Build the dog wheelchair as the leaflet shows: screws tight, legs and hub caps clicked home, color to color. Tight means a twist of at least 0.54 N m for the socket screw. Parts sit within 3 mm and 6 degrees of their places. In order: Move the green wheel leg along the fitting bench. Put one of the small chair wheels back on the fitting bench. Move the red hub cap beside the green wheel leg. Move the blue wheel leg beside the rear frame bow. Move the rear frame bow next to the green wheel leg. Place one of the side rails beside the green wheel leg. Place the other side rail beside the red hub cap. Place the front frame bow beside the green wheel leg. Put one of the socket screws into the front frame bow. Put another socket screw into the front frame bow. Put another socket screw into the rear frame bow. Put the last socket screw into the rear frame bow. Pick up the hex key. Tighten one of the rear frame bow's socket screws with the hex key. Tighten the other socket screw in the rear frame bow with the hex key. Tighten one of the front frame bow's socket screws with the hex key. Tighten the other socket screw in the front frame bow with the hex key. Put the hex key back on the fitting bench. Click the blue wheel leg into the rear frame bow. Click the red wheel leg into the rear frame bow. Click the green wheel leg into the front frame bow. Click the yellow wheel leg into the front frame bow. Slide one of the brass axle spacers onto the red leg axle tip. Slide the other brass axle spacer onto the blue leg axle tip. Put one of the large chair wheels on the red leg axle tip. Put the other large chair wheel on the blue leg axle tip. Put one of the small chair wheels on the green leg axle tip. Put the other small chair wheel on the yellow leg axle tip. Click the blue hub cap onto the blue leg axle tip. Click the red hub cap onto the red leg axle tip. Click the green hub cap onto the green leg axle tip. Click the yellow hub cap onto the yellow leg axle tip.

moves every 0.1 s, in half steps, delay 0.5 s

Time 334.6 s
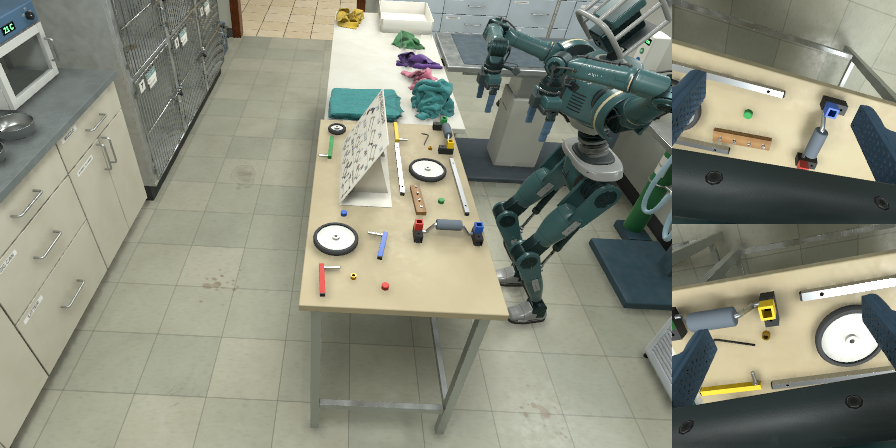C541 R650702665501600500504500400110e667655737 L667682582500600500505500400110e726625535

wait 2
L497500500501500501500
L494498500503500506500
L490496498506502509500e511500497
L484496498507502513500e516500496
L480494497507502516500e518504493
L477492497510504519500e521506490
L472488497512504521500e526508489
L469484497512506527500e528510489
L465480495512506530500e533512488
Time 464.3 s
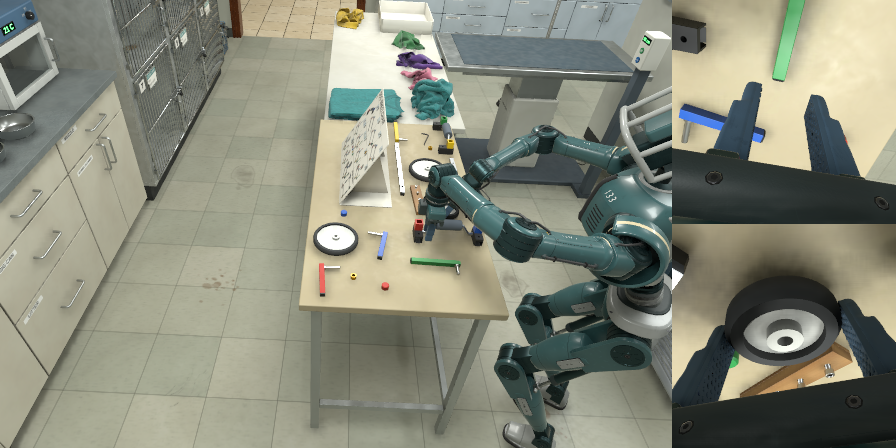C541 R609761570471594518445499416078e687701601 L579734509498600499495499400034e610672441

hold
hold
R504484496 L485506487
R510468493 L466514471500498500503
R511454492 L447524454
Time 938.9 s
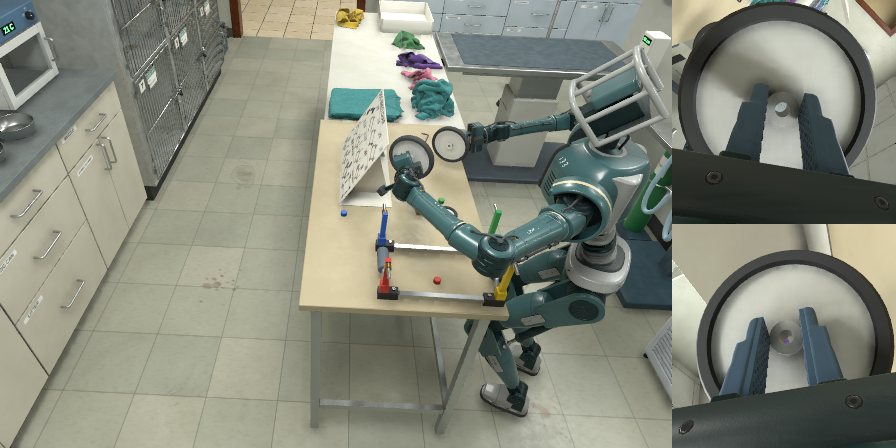C541 R621736649404514476516598490024e747712662 L564700559516522596458413526024e603692448

B467495523
B455493531
L506496497 B450493534
B454493532
B465495525
B481497514
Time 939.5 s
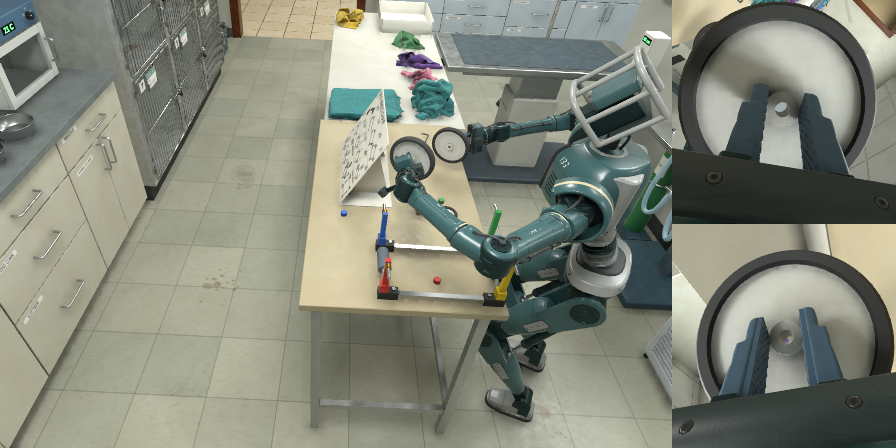C541 R622737645404514474517598490024e748712661 L567700554514522597457413526024e612692442

B496501508
B505507512
B509515525
B510522539
B511528549
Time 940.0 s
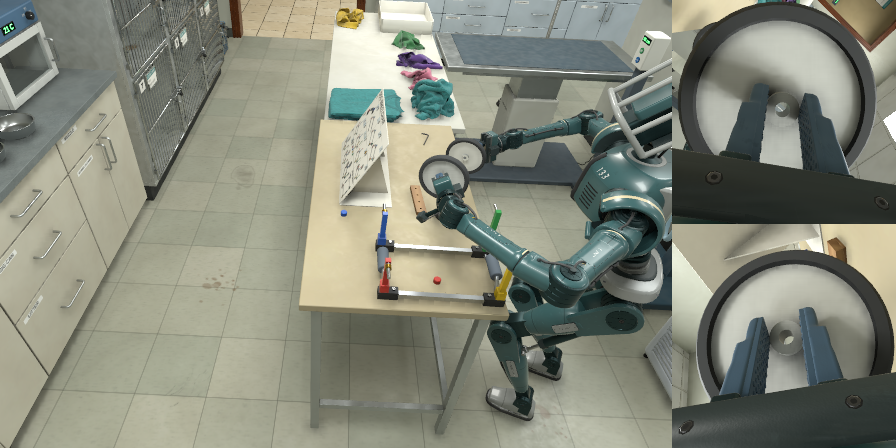C541 R633736626408513464517598492024e755712656 L589699530503521598455413520024e642692424

B513531556
B514534561
B513534561
B513533559
B512530554
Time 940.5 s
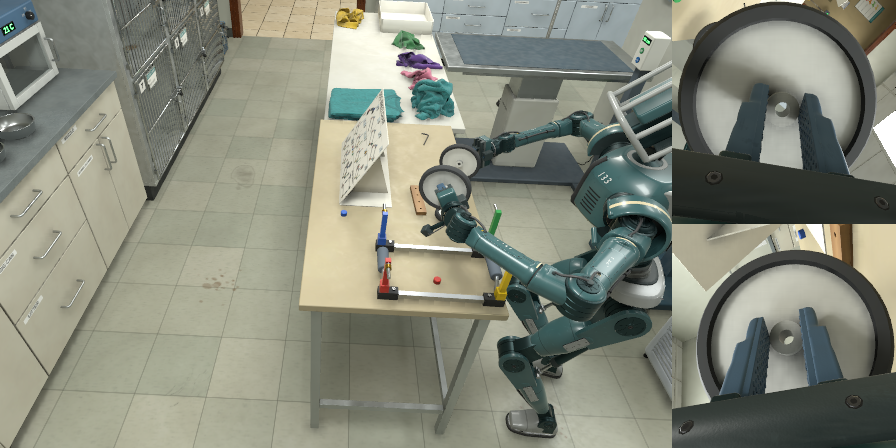C541 R618736611411514456518598494024e734712651 L583700512494522597453413516024e646692409

B510525546
B508520536
B506513524
B503506511
hold
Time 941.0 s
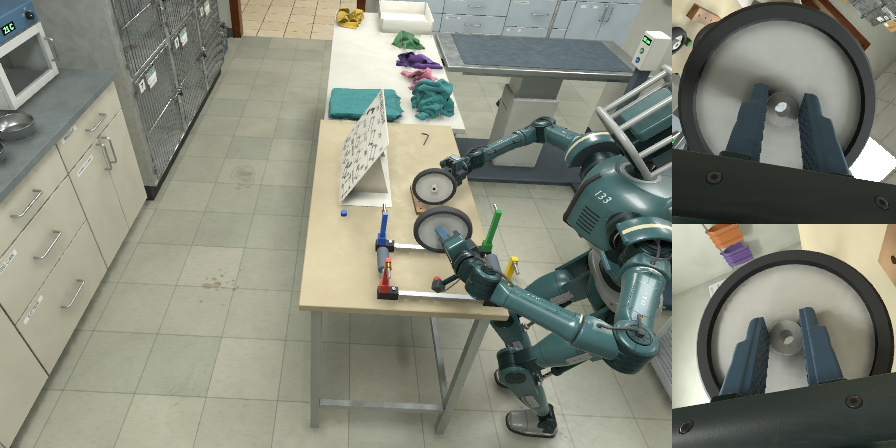C541 R586736565425514436519598498024e692712634 L576700460471521593451413504024e661692378

hold
hold
hold
hold
hold
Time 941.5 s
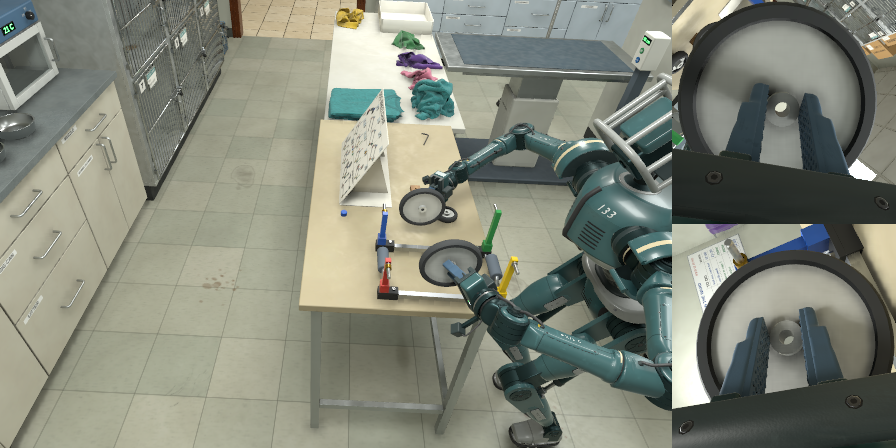C541 R579736549430514430519598500024e679712626 L577700443464521591451413501024e667692368

R504498510500502500500 L500524503
R507498518500504500500 L499554504
R505500514 L499586504
L497608506500502500500
R500500500 L497618508
L497610508
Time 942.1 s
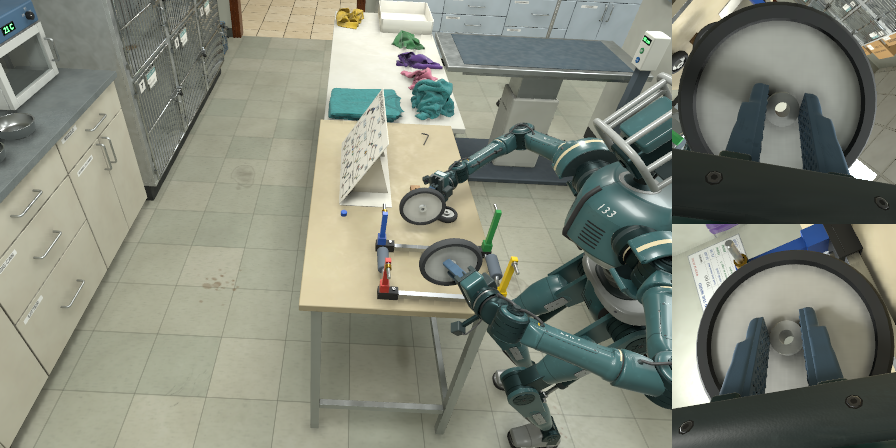C541 R579736549430514430519598500024e680712626 L577700444464521591451413501024e667692368

L499586504500500500500
L500560503
L500530503
hold
L500498500
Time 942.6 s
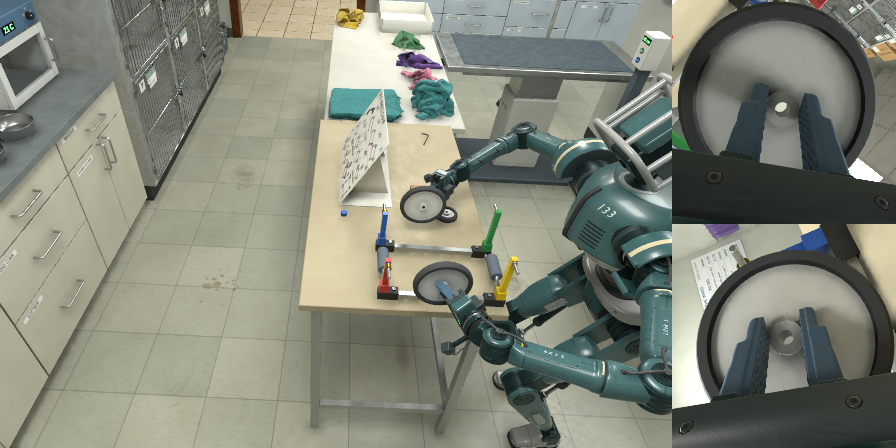C541 R580736552429514431519598500024e681712627 L576729445465522591451413501024e665702370

hold
hold
hold
R500500503
hold
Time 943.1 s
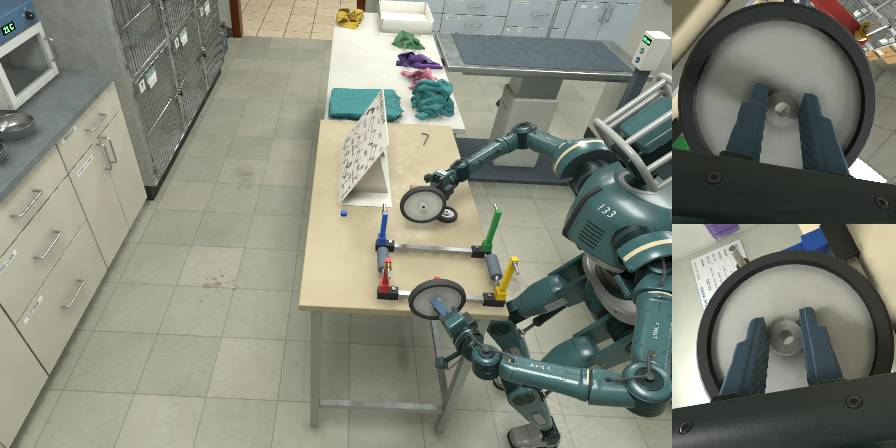C541 R580736552429514431519598500024e681712627 L576737446465522591451413502024e664706371

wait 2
R477494500 L477494503
R452488497 L453490506
R431486495 L432486510503502500500e443496536
R422484495500502500500 L422484512e431496547
R417482495 L418482513e429502556
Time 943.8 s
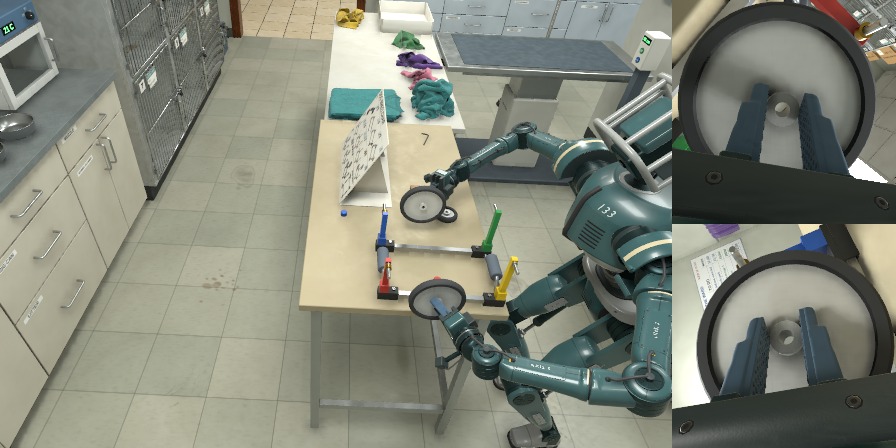C541 R579736552429514431519598500024e682712627 L576737446465522591451413502024e664705371

R417482495 L418484513
R424484493 L423484510
R432484493 L433484512
R456490489 L457490514501500501500
R482494487 L483494514
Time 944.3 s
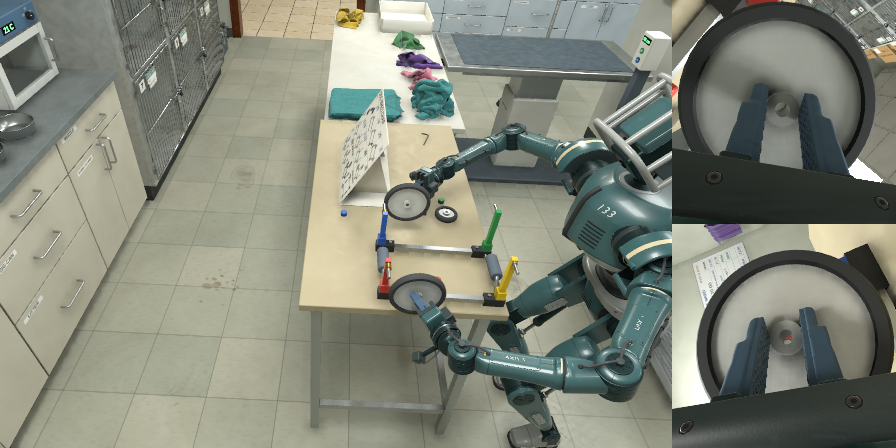C541 R559732551428514432519598499024e666711621 L556734449466521592451413502024e648706382

R496498490 L497498508
hold
hold
L500500500
hold
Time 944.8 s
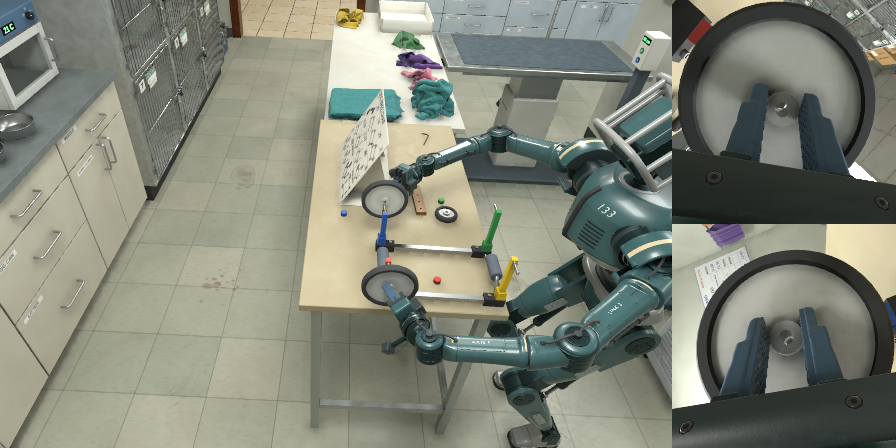C541 R547730548428514432519598499024e654709614 L544731452466520592451413501024e636706396

hold
R501500496 L501498504
R500500492 L501498510
R500498489 L503498511501502499500
R500498489 L503500511
R502498487 L500500511500500500500
R500498486 L500498511
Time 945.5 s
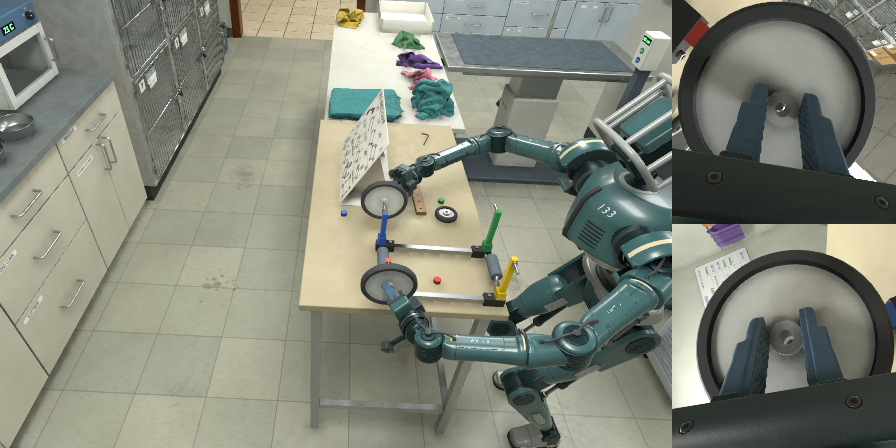C541 R547730548428514432519598499024e654709614 L544731453466520592451413501024e636706396

R499498487 L501498513
R500500489 L501500513
R500500489 L501500513
R500500489 L500500511
R500498489 L500500511
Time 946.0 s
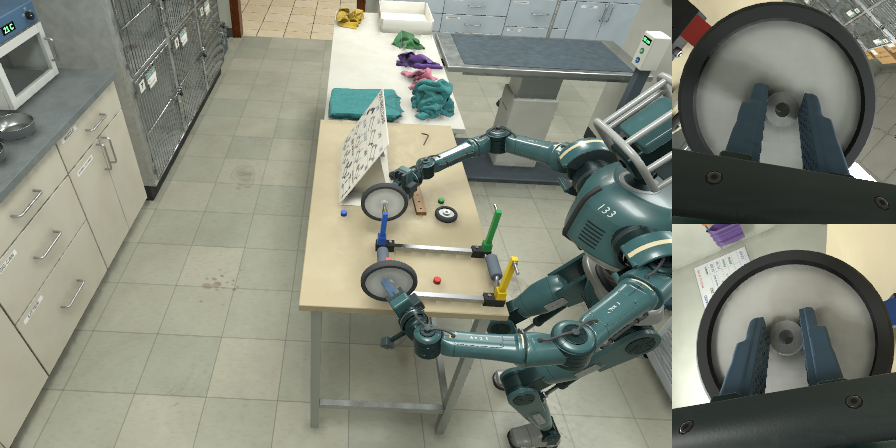C541 R547730544428514432519598499024e653709613 L544731455467520592451413501024e636706396

R500498489 L501500510
R500500489 L501500510
R502500487 L500500511
R500500489 L501500513
R499500487 L501500513
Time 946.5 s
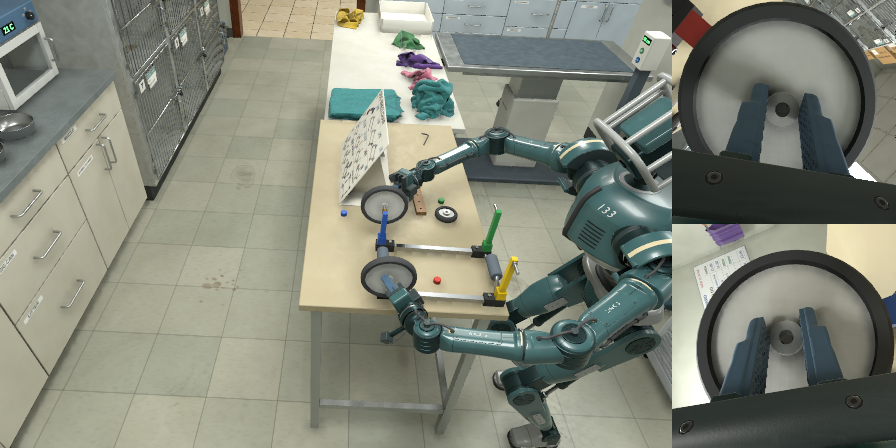C541 R546730541428514432519598499024e652710612 L544731459467520592451413501024e636706397

R499500490 L501500510
R500498494
L500500503
hold
hold
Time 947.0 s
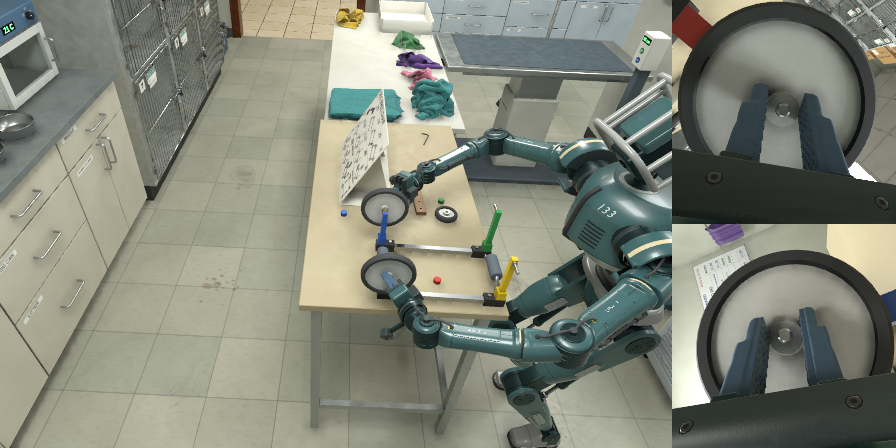C541 R546730538428514432519598499024e650710611 L544731462466520592451413501024e635706397

R501498499
R501498499499500501508 L500500497500500500510
L500500497500500500504
R500500500500500500512 L501500499500500500513
L501500499
R501500501500500500509 L502500493
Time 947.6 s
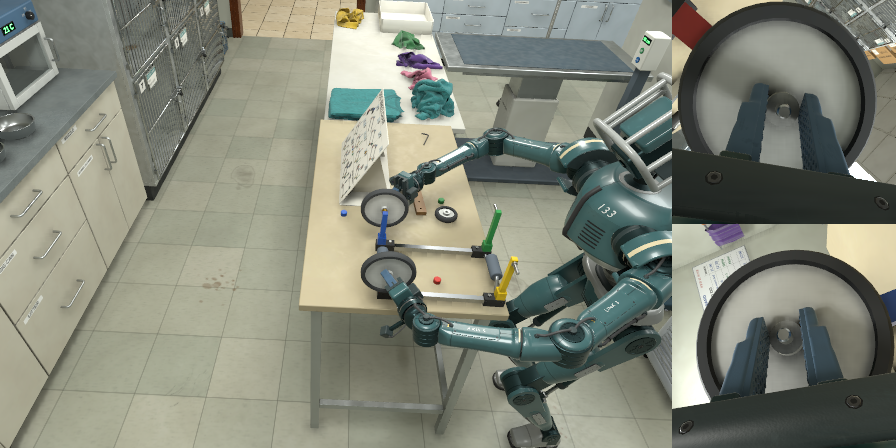C541 R546730538428514432519598499024e650710611 L544731463467520592451413501024e635706398

R508500509 L509494475
R517498517 L516482456500500500508
R528492531503500497500 L519452465
R538488547506502494507 L517422483500500500511
R536484560510504487500 L516408499
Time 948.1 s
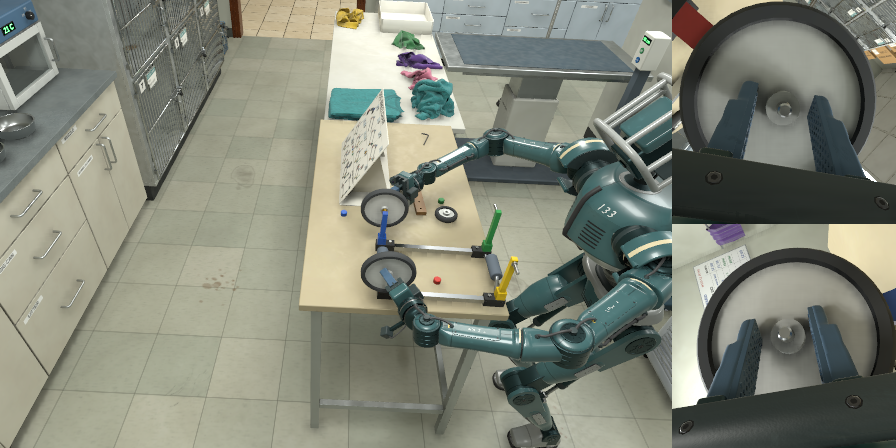C541 R546730538428513432519598499042e651710611 L545731462467520592451413501042e635706397

R529482564516506482500 L514408506
R525476568519506479507e534404523 L514412512499500499510
R524478571517506478500e537418517 L521428516492500497500
R524480574519508476500e532428510 L528444520487502496500
R526476575520508475511e537442509 L532454524480502494508e509438494
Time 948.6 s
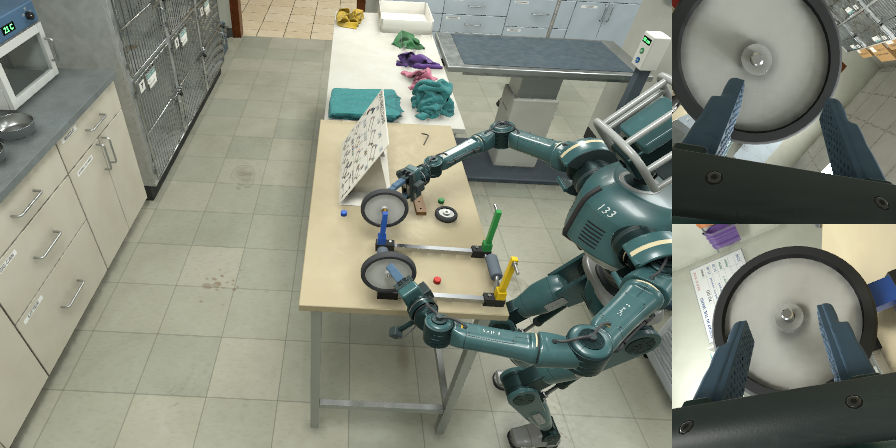C541 R554728548428520434524597503049e658702619 L549716455466520592451413501061e640699389

R531470590523510469500e542460512 L553472540462502487500
R538466605526512464513e541482513 L577492556445502481510
R541462617526514461500e530494510 L590508561435502476500
R542460618527514459512e518490504 L593514558431502475511
R542460615527512459500e501476496 L593514555430502476500
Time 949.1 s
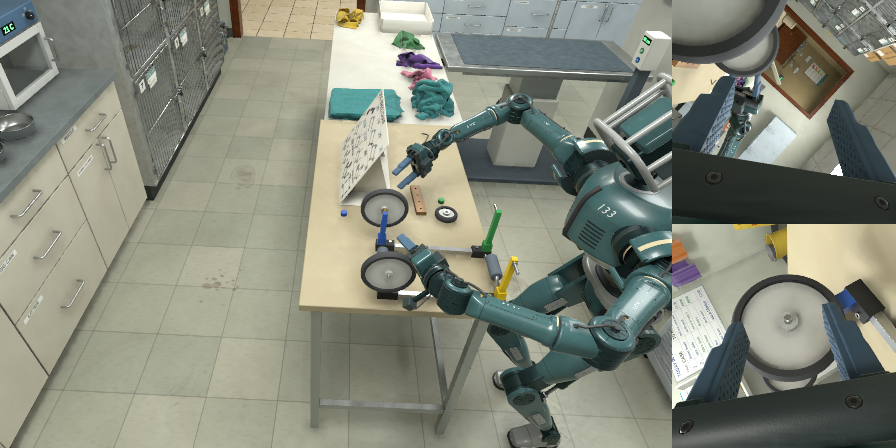C541 R561721567430545444543589517065e668681623 L555698460468530590448415509079e643685386

R544458614525512459511e489464489 L594510556430502476500
R544456614523510458500e479458481 L595508555430502476500
R545458612523510458500 L593510552431502478500
R545456612522510456500 L586526548441502479500
R547456611522510456500 L572546542454502484500
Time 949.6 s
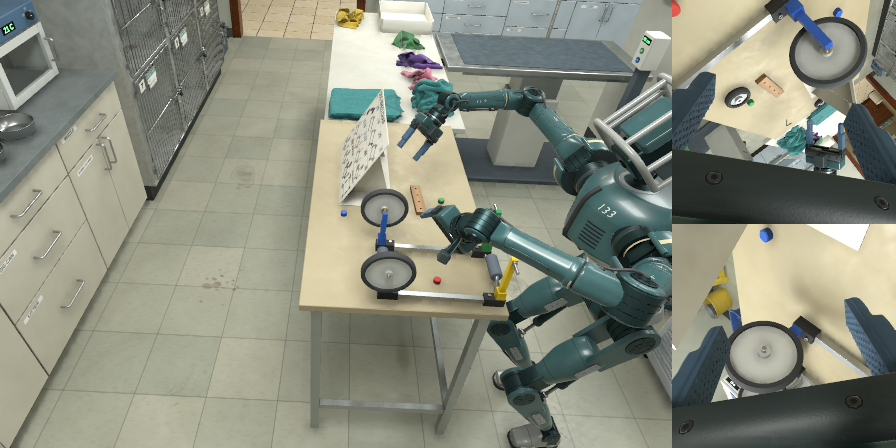C541 R572712597447578466573562529088e675676625 L578698475481579558434446552098e646656396

R541460597520510461500 L551570529473500490500
R536464583516508465500 L535586522489500494500
R527470563512506472500 L522578514
R519478546509504480500 L515562513
R510490524504500490500 L507534507
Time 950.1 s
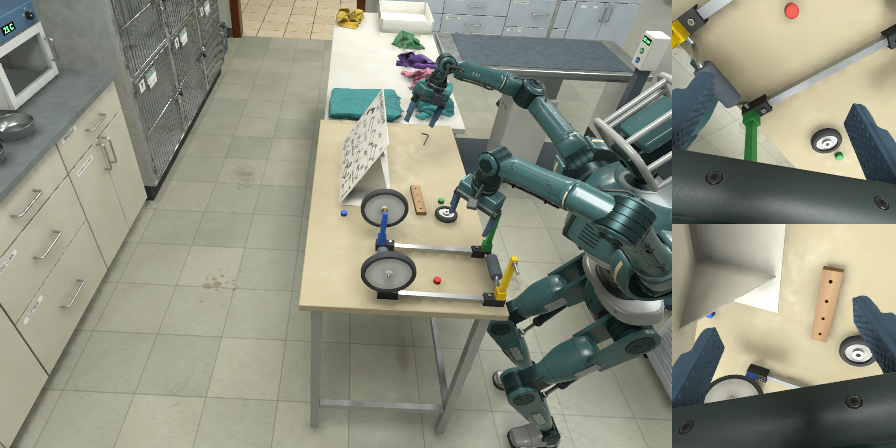C541 R586699631482598491594519528098e667665619 L602706490499600502429498570098e645638426

R501498507501498496500 L503512503
hold
R497502497
hold
hold
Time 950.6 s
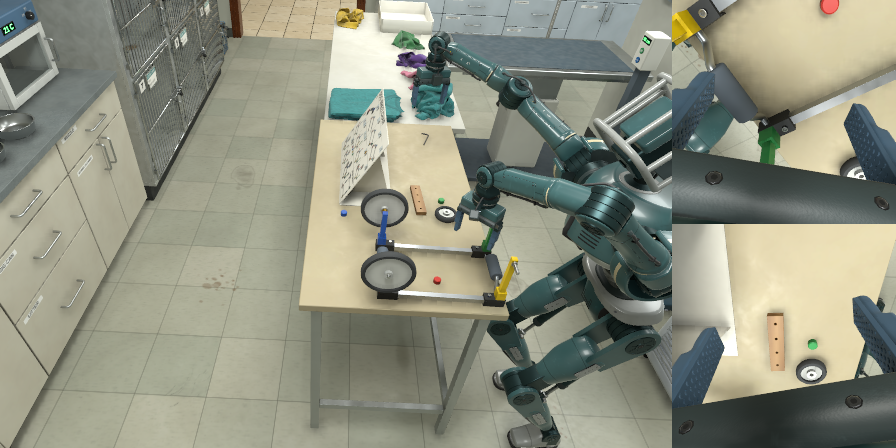C541 R592693645500600499597500524098e651662606 L607722493501600500429501570098e641642431

hold
hold
L499500501
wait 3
B500498500
B499496501
B499493503
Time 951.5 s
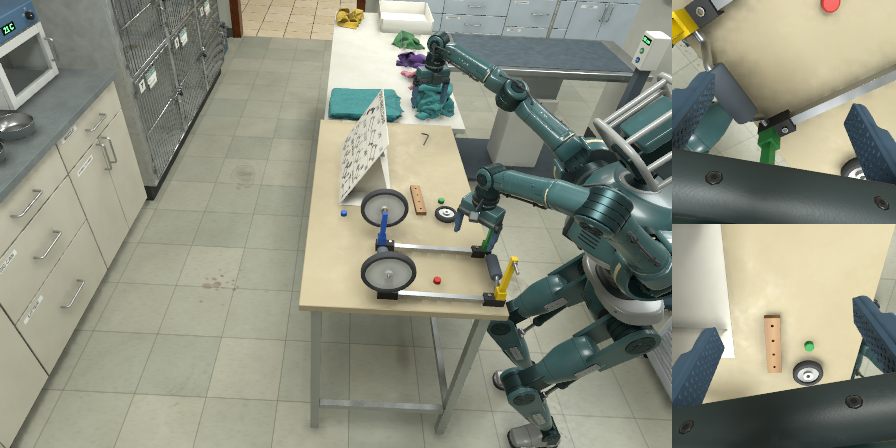C541 R591693644501600499597499525098e649662604 L607722493501600500429501570098e641642431

B499489504
B499486505
B499483506
B498480507
B498476508
L501500501 B498474509
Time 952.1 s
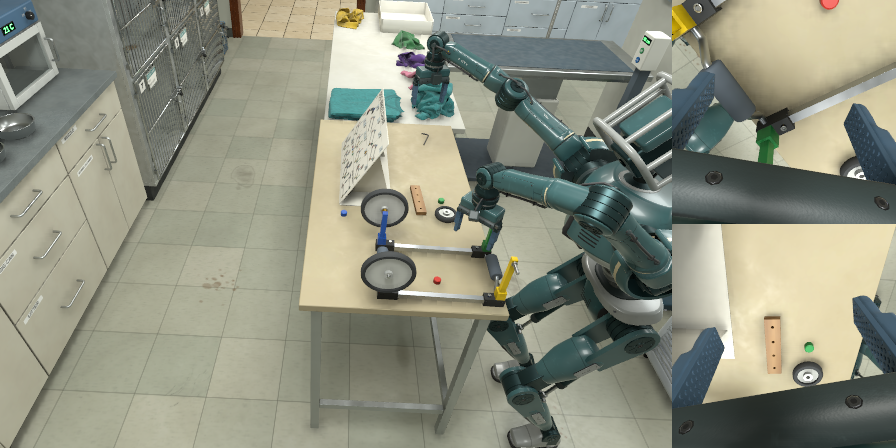C541 R591693646501600500597499525098e649662607 L607722495501600500429501570098e642642434

B498472510
B497470510
B497468511
B497466512
B497464513
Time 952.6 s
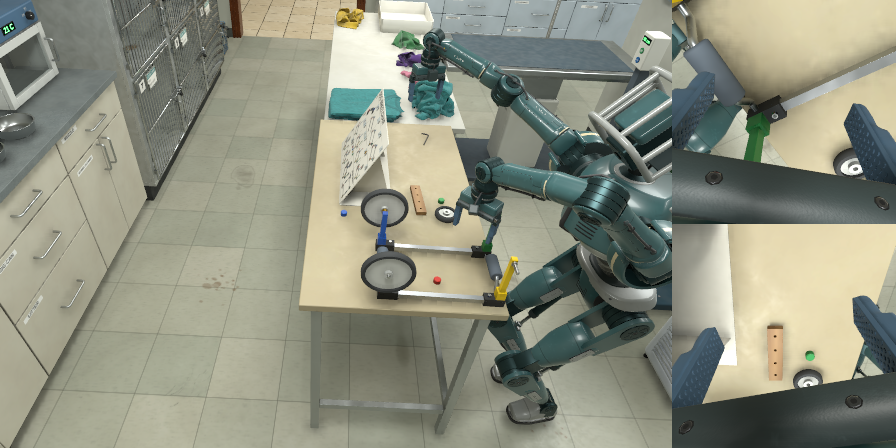C541 R588693653501600500596499528098e647662617 L608722503501600500427501568098e645642443

B497463513
B497462513
B497461513
B497460514
B497460514
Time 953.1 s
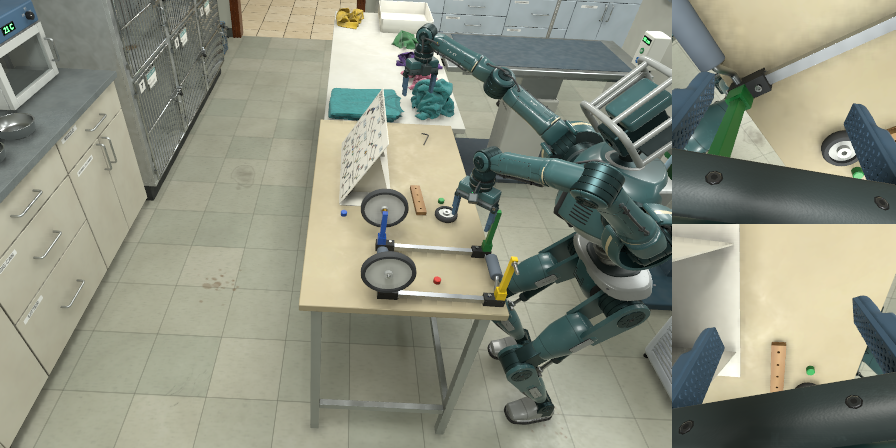C541 R582693667501600500595499532098e643662631 L609722517501600500424501565098e648642458

B496461514
B496462514
B497462513
B497463512
B497465512
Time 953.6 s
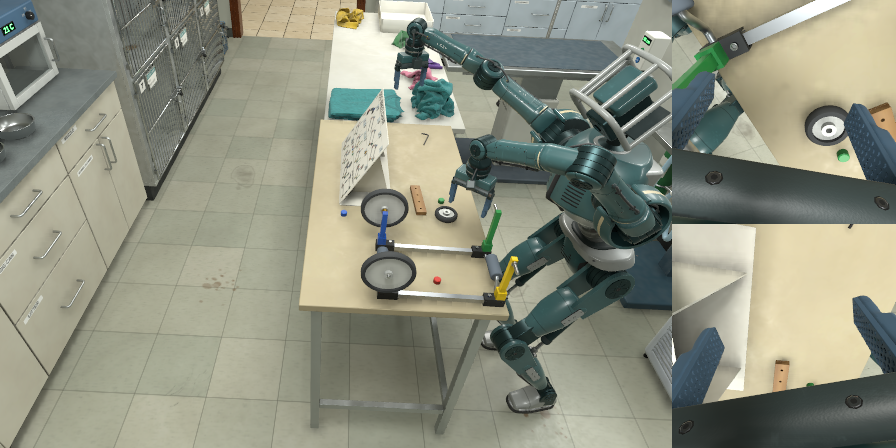C541 R576693680501600500593499537098e638662649 L610722532501600500421501561098e652642476

B497466513
B498468512
B498469511
B498472509
B497475508
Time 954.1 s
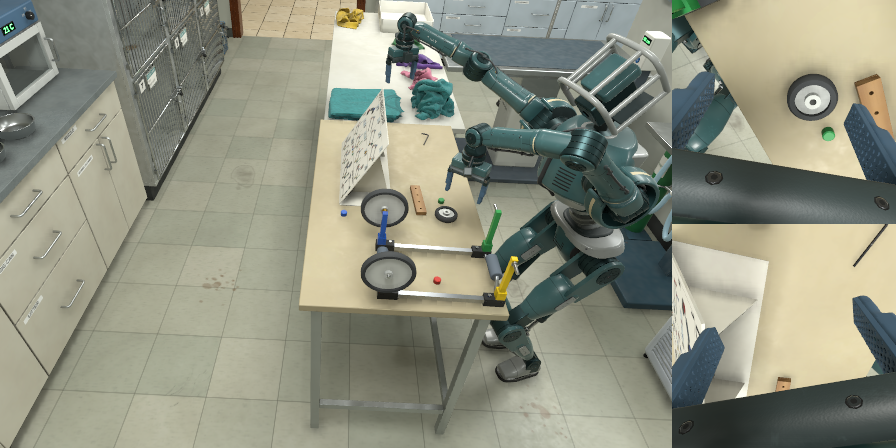C541 R568693693501600500591499541098e632662666 L610722547501600500418501557098e655642494

B497477508
B498480507
B499484506
B499487505
B499489504
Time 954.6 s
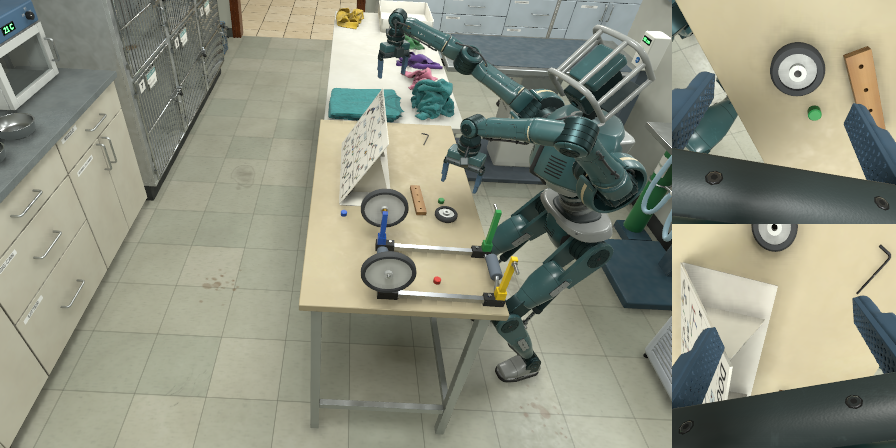C541 R561693705501600500589499545098e627662678 L609722560501600500415501553098e656642507

B499492503
hold
hold
hold
R500524500 L500524500
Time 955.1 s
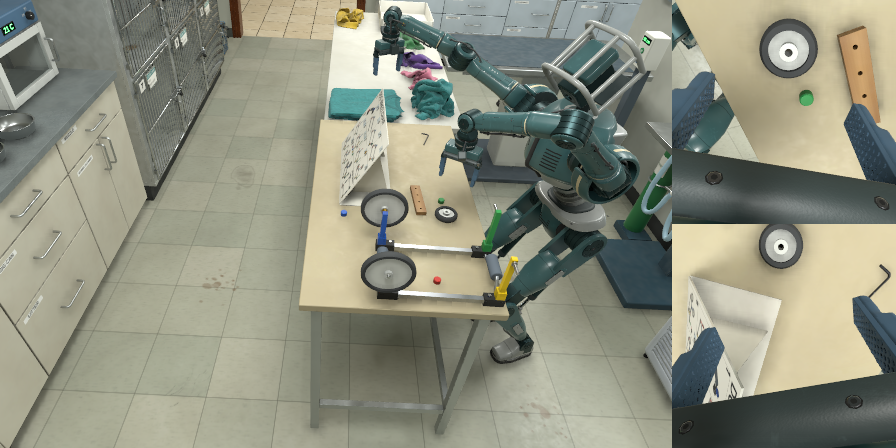C541 R558693710501600500588499547098e624662685 L609722566501600500414501552098e657642515

R499554501 L500552503
R500586503 L499576504
R499608501 L499588501
R497626500 L499578501
R499630499 L500556503
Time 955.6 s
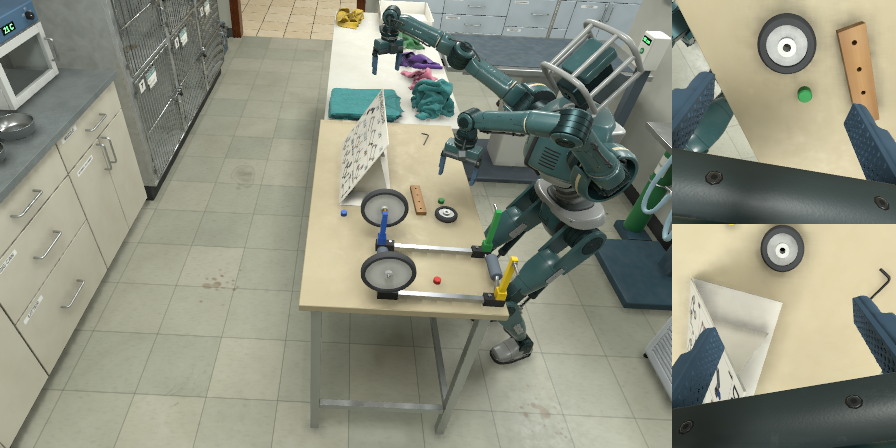C541 R557693710501600500588499547098e625663688 L609722567501600501414500551098e656642515

R500622500 L500528500500500503500
R500612500e504550518 L500510500
R500586500e501544513
R500558503e501530507
R499528501501500501500
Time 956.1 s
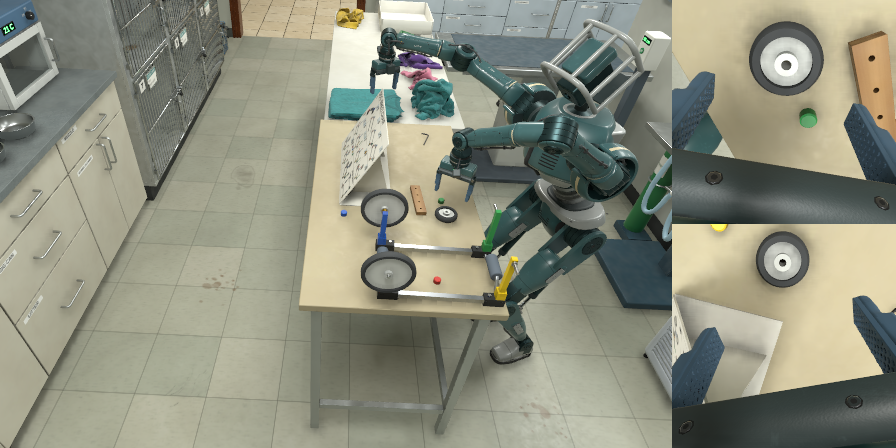C541 R557721710501600500588499547098e631673701 L608742568501600500414501551098e649650518

R500508500
hold
hold
R499522501 L500522500
R499544501 L501544501
